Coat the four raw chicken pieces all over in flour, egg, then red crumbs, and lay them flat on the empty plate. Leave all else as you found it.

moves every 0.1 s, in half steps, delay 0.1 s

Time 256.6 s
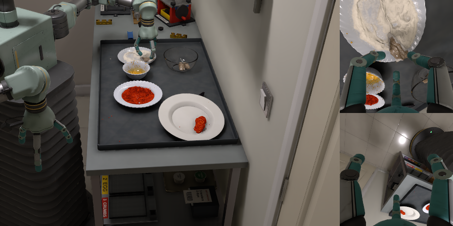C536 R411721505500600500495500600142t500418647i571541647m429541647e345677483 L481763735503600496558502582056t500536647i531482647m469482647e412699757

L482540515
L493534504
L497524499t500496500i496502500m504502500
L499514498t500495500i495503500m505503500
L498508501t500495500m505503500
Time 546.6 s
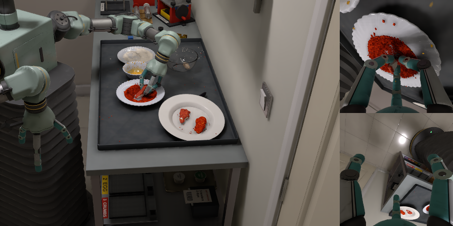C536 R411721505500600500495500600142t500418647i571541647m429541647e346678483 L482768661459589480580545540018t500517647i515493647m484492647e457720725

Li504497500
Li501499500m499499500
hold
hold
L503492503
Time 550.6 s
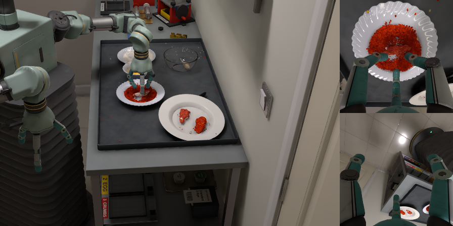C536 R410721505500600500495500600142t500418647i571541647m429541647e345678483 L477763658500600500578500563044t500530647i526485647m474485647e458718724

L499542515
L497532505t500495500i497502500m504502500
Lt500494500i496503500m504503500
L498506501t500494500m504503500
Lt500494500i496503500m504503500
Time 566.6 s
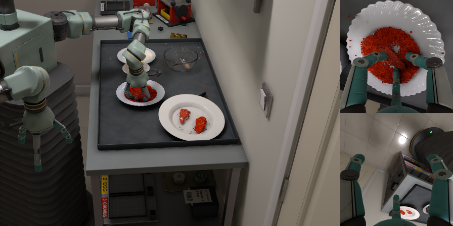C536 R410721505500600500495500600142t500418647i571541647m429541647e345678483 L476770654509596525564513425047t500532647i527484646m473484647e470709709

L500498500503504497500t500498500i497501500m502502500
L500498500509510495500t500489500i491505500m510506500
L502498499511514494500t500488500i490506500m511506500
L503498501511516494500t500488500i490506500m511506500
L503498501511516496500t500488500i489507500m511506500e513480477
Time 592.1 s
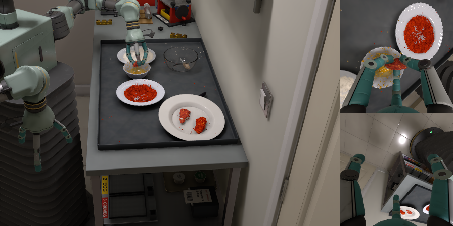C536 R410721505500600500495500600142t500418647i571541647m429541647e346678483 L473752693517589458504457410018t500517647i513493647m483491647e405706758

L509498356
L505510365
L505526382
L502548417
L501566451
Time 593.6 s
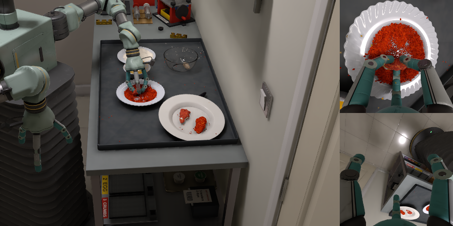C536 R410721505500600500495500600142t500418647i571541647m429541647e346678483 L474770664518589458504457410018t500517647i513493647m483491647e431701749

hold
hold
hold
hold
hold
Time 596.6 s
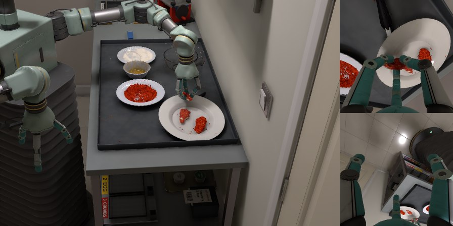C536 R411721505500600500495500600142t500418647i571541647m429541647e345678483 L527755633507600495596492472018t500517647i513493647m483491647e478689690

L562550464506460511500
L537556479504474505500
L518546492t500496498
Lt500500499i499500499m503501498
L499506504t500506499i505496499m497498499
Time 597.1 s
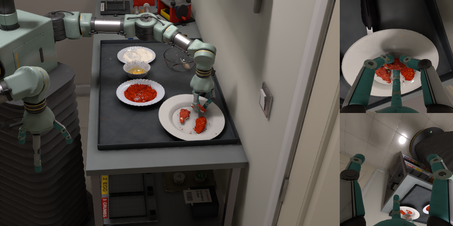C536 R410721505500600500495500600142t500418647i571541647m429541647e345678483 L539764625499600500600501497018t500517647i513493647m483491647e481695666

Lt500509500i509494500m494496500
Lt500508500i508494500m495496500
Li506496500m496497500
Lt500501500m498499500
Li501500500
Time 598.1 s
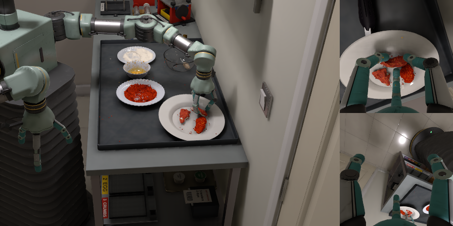C536 R410721505500600500495500600142t500418647i571541647m429541647e345678483 L539765626500600500600500498037t500526647i523487647m477487647e481696666

hold
hold
hold
L497484503
L494472508t500504500i503498500m497498500
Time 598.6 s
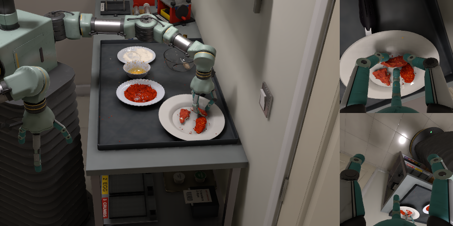C536 R410721505500600500495500600142t500418647i571541647m429541647e345678483 L539765626500600500600500498037t500526647i523487647m477487647e481696666

L491452528
L487442555t500503500
L482450590
L476466618
L473482634
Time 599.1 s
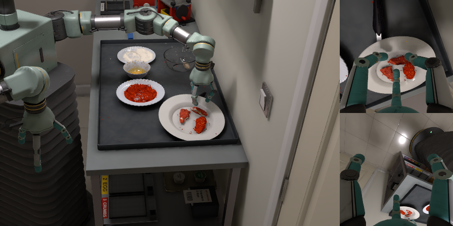C536 R410721505500600500495500600142t500418647i571541647m429541647e345678483 L538757632500600500600500498044t500530647i526485647m474485647e480690675

L471490640
L471492640
L471494640
L473492640
L471492639
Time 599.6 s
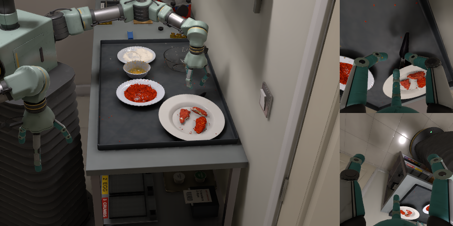C536 R410721505500600500495500600142t500418647i571541647m429541647e345678483 L533754660501600500600499498044t500530647i526485647m474485647e474688700

L471492639
L471492640
L473492640
L473492640
L471492639
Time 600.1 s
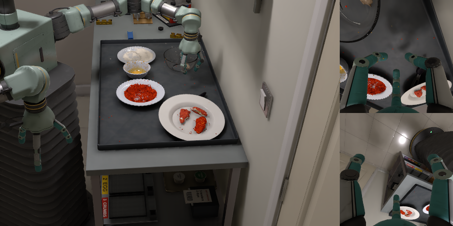C536 R410721505500600500495500600142t500418647i571541647m429541647e345678483 L528753688500600500600500498044t500530647i526485647m474485647e464689720

L471492639
L472492636
L472492632
L477492609
L482494580
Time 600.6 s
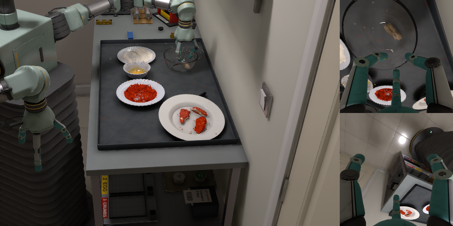C536 R410721505500600500495500600142t500418647i571541647m429541647e345678483 L523752716500600500600500498044t500530647i526485647m474485647e454691732

L490494546
hold
hold
hold
L496496499
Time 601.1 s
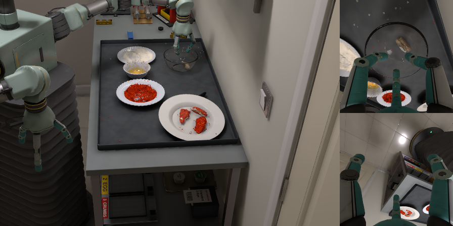C536 R411721505500600500495500600142t500418647i571541647m429541647e346678483 L521752726500600500600500498044t500530647i526485647m474485647e451692735

hold
hold
hold
hold
hold
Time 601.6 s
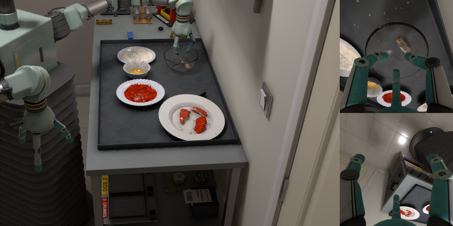C536 R410721505500600500495500600142t500418647i571541647m429541647e346678483 L521752727500600500600500498044t500530647i526485647m474485647e451692735

hold
hold
hold
hold
hold
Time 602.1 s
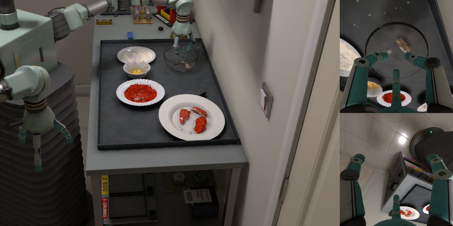C536 R410721505500600500495500600142t500418647i571541647m429541647e345678483 L521752726500600500600500498044t500530647i526485647m474485647e451692735

hold
hold
hold
hold
hold
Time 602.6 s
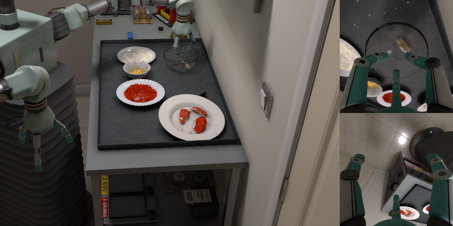C536 R410721505500600500495500600142t500418647i571541647m429541647e345678483 L521752726500600500600500498044t500530647i526485647m474485647e451692735

hold
hold
hold
hold
hold
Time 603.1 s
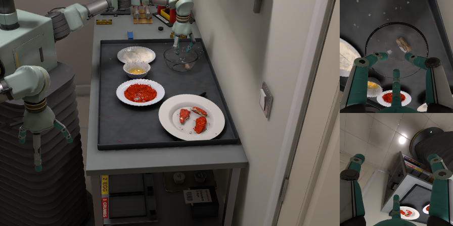C536 R410721505500600500495500600142t500418647i571541647m429541647e345678483 L521752726500600500600500498044t500530647i526485647m474485647e451692735

hold
hold
hold
hold
hold
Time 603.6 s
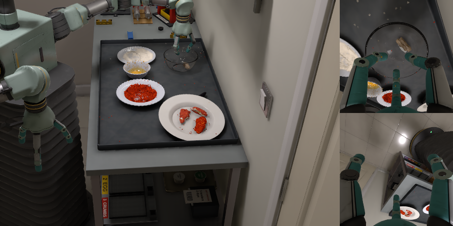C536 R410721505500600500495500600142t500418647i571541647m429541647e345678483 L521752726500600500600500498044t500530647i526485647m474485647e451692735

hold
hold
hold
hold
hold
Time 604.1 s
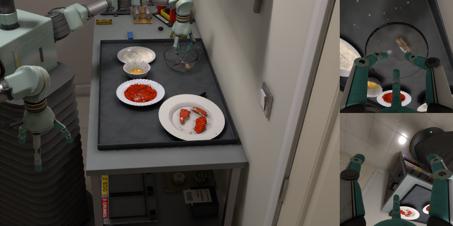C536 R410721505500600500495500600142t500418647i571541647m429541647e345678483 L521752726500600500600500498044t500530647i526485647m474485647e451692735

hold
hold
hold
hold
hold
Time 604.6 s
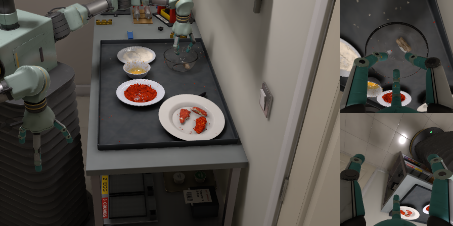C536 R410721505500600500495500600142t500418647i571541647m429541647e345678483 L521752726500600500600500498044t500530647i526485647m474485647e451692735

hold
hold
hold
hold
hold
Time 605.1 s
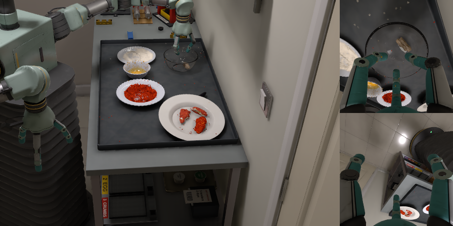C536 R410721505500600500495500600142t500418647i571541647m429541647e345678483 L521752726500600500600500498044t500530647i526485647m474485647e451692735

hold
hold
hold
hold
hold
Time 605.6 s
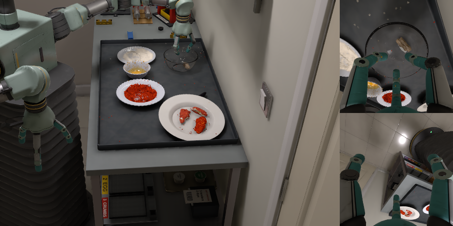C536 R410721505500600500495500600142t500418647i571541647m429541647e345678483 L521752726500600500600500498044t500530647i526485647m474485647e451692735

hold
hold
hold
L503514497500484494500t500501500m499500500
L509532495501470485500
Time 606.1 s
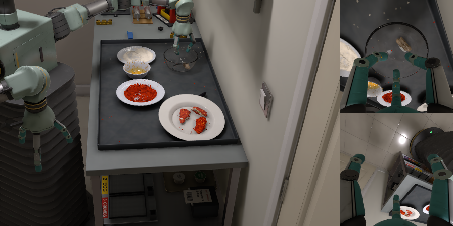C536 R410721505500600500495500600142t500418647i571541647m429541647e345678483 L521752726500600500600500498044t500530647i526485647m474485647e451692735

L515554493501456478500
L517566494502454476500
L515570495501466483500
L510566499501480489500
L506554500
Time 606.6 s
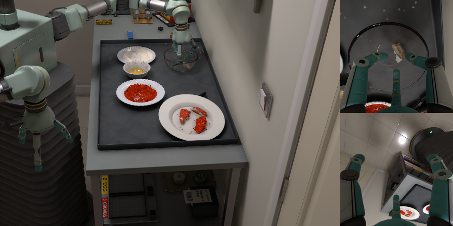C536 R410721505500600500495500600142t500418647i571541647m429541647e345678483 L525762726511599503597488522045t500531647i526485647m473485647e449696737

L504540501t500495500i496502500m505502500
L502522499m505503500
L500510500t500494500i496503500m505503500
Lt500495500i496503500m505503500
L500500500t500495500i496503500m505503500
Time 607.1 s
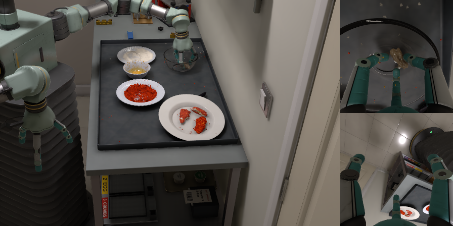C536 R411721505500600500495500600142t500418647i571541647m429541647e346678483 L526771726513599503596486526036t500526647i523487647m477487647e450698736

Lt500494500i495502500m505503500
L500498500t500494500i495502500m506503500
Lt500494500i495503500m506503500
L498498501t500494499i495504499m506503499
Lt500493499i494504499m507504499
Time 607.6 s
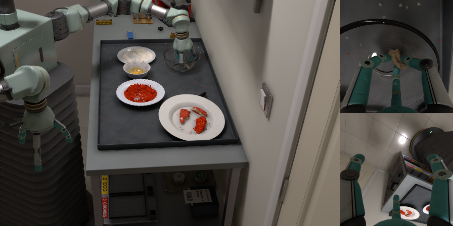C536 R410721505500600500495500600142t500418647i571541647m429541647e345678483 L527771726513599503596486526024t500519647i518489648m483490648e450698736

Lt500498499i494504499m507505499
Li494504499m507505499
Lt500495498i494504497m506504497
Lt500492497i493504496m507505495
hold
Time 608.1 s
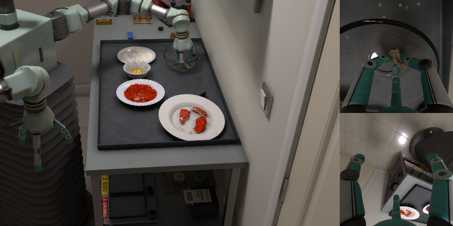C536 R410721505500600500495500600142t500418647i571541647m429541647e346678483 L527771726513599503596486526018t500519648i516491648m487492649e451698736

hold
Lm505504497
hold
hold
L498496501
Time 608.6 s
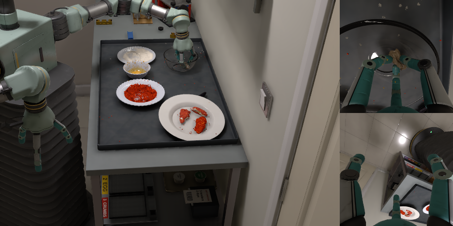C536 R410721505500600500495500600142t500418647i571541647m429541647e346678483 L527771726513599503596486525016t500517647i514491647m488492647e451698736

L498484501
L497466499
L497436499
L496408499
L485400505
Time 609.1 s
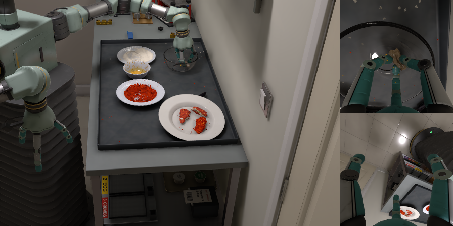C536 R411721505500600500495500600142t500418647i571541647m429541647e346678483 L527767726513599503596486525015t500516647i514491647m488492647e450697736

L468410513499498503500
L439438527499496504500
L412464540498494507500
L389484552497494509500
L378494558497494509500e407542555
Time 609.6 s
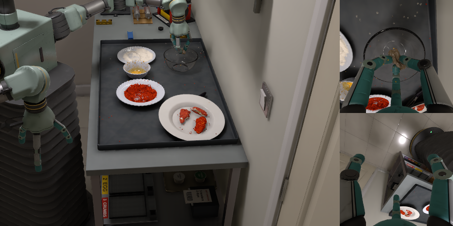C536 R410721505500600500495500600142t500418647i571541647m429541647e345678483 L519752729512599503596488527015t500516647i513491646m488492647e443696742

L372496560497494509500e405552549
L372500558497494509500
L374508557497494511500
L376520557497494511500
L385538553497494509500
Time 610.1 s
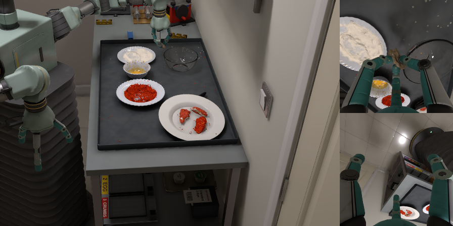C536 R410720506500600500495500600142t500418647i571541647m429541647e346678483 L495752742506600501595494531015t500516647i513491646m488492647e423705753

L398556547498494507500e413540519
L427570533e436544509
L456576519499498504500
L482568508
L494554502
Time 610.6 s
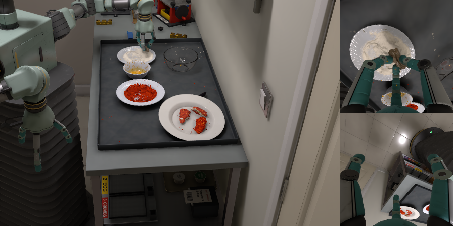C536 R410720505500600500495500600142t500418647i571541647m429541647e346678483 L476764750501600500594499535014t500516647i513491646m488493647e407713756

L503532503
L507514502
L503502501
L491500499
L478500492
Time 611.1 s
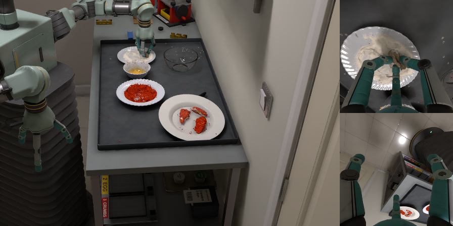C536 R410721505500600500495500600142t500418647i571541647m429541647e346678483 L477771751500600500594500535014t500516647i513491646m488492647e407715756

L467502490
L465502489
L470500491
L479500494t500499499i500501499m500501499
Lt500507500i507497500m492496500
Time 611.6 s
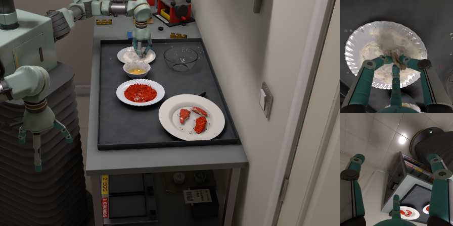C536 R410721505500600500495500600142t500418647i571541647m429541647e346678483 L472771749500600500594500535014t500516647i513491646m488493647e402716757

L493500498t500512500i511495500m487494500
Lt500511500i511495501m488494500
Lt500509500
Lt500503500m497498500
Li501500500
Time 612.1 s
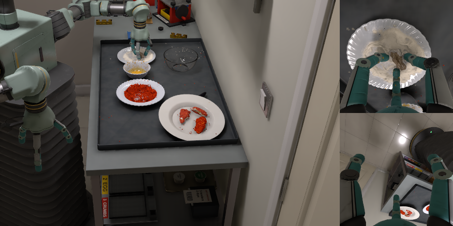C536 R411721505500600500495500600142t500418647i571541647m429541647e346678483 L471772749500600500594500535040t500529647i524486647m476486647e401717757

Lt500499500
hold
hold
hold
hold
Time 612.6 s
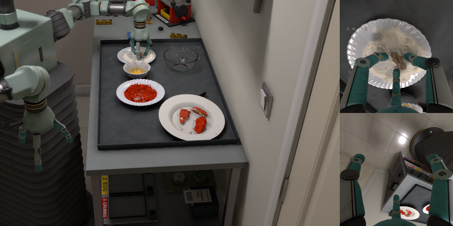C536 R410721505500600500495500600142t500418647i571541647m429541647e346678483 L471771749500600500594500535042t500529647i525486647m475486647e401717757

L499498498
hold
hold
hold
hold
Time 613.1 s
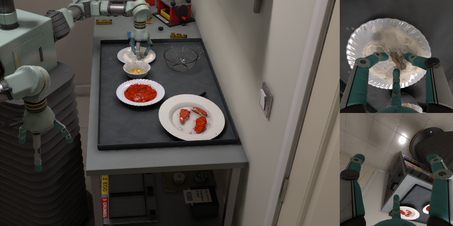C536 R410721505500600500495500600142t500418647i571541647m429541647e346678483 L471772749500600500594500535042t500529647i525486647m475486647e401717757

L497476492e504496501
L499452485e507488502
L500432475e511480503
L499426466
L499444471
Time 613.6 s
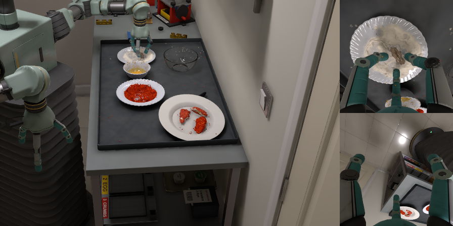C536 R410721505500600500495500600142t500418647i571541647m429541647e346678483 L471766747500600500594500535042t500529647i525486647m475486647e402715757

hold
hold
hold
hold
hold
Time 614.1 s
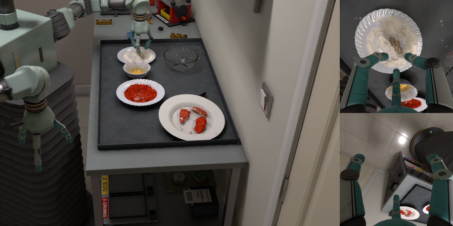C536 R410721505500600500495500600142t500418647i571541647m429541647e346678483 L472760744500600500594500535042t500529647i525486647m475486647e404713757

hold
hold
hold
hold
hold
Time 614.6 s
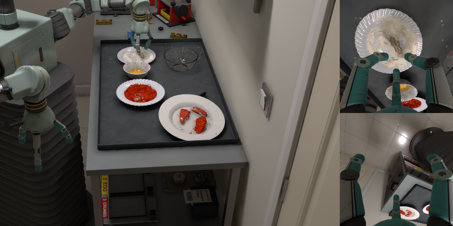C536 R410721505500600500495500600142t500418647i571541647m429541647e346678483 L472760744500600500594500535042t500529647i525486647m475486647e404713757

hold
hold
L498498501505488496500
L499500503513476494500e494496502
L499502503521452489500e491488503
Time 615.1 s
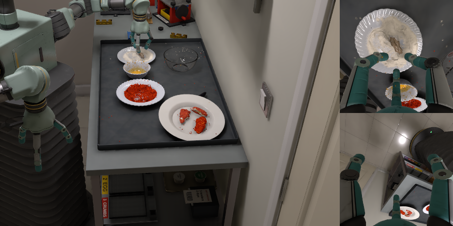C536 R410721505500600500495500600142t500418647i571541647m429541647e346678483 L472760744500600500593500536042t500529647i525486647m475486647e404713757

L499504504532434483500e496466506
L499506504537418479500e508454504
L500510506541410478500e524442502
L502510506542406475500e546434497
Re503500501 L503510508544406475500e564432491
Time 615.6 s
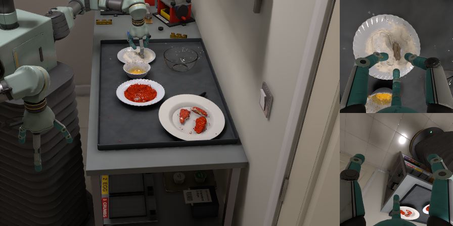C536 R410720505500600500495500600142t500418647i571541647m429541647e346678483 L472761745506597522569480570042t500529647i525486647m475486647e403707758

L504510505544406475500e580438481
Re503496501 L504512505542406475500e593456475
L504514505540410476500e594478471
L504516507537418479500e585494469
L502522506528440484500
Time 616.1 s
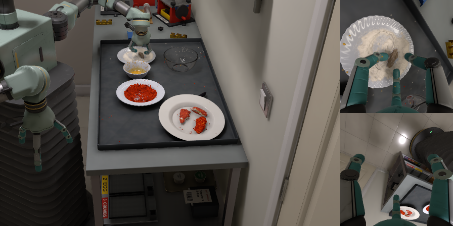C536 R411721505500600500495500600142t500418647i571541647m429541647e346677483 L473764748496586552510449585042t500529647i525486647m475486647e418695755

L501528504518462490500
L498530501509480495500
L496524501t500495500i496502500m504502500
L496516499t500494500i495503500
L498508501t500494500i495503500m504502500
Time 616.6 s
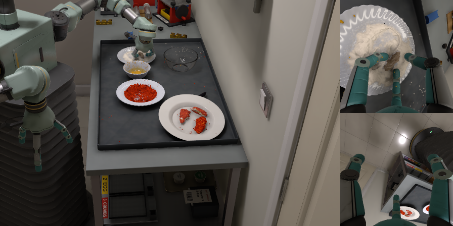C536 R410721505500600500495500600142t500418647i571541647m429541647e345677483 L473769749486579560482438577040t500528647i525486647m475486647e427697751

L497504499t500494500i495503500m504503500
L498502501t500494500i495503500m504503500
L497502499t500494500i495503500m504502500
Lt500494500i495503500m505502500
L497500499t500494500i495503500m504502500
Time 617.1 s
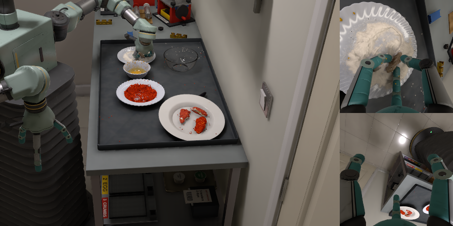C536 R410721505500600500495500600142t500418647i571541647m429541647e345677483 L473771749486579560482438577023t500518647i517491647m482490647e428697751

Lt500494500i494503500m505502500
Lt500494499i494503499m505502500
Lt500493499i493503499m506502500
Lt500494499i496501498m507503499
Lt500498499m505502499
